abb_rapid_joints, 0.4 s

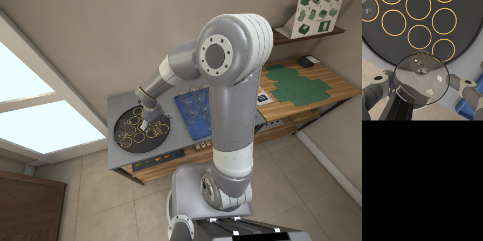R joints -10 22 31 121 -29 42 86, 434 289 187, 6 6 -100, 72 -70 0, 84, tips 0 -57 176, 30 100 174, 0 50 178, -30 100 174. Torso joints 863. Camera 10 153 859, 55 -3 -84, -5 -100 0
MoveAbsJ [-10.0,22.4,31.1,120.6,-29.1,42.1,86.4], vmax, fine, tool0;
g_MoveTo 83.8;
Set_thumb [0.0,-57.1,176.2];
Set_index [30.3,99.9,174.2];
Set_middle [0.0,50.0,178.0];
Set_ring [-30.3,100.2,173.5];
Set_torso [862.8];

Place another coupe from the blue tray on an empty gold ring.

MoveAbsJ [-13.9,29.9,34.7,113.1,-36.1,45.2,78.8], vmax, fine, tool0;
g_MoveTo 69.2;
Set_thumb [0.0,-51.8,176.2];
Set_index [30.3,99.8,174.2];
Set_middle [0.0,42.2,177.2];
Set_ring [-30.3,100.3,173.4];
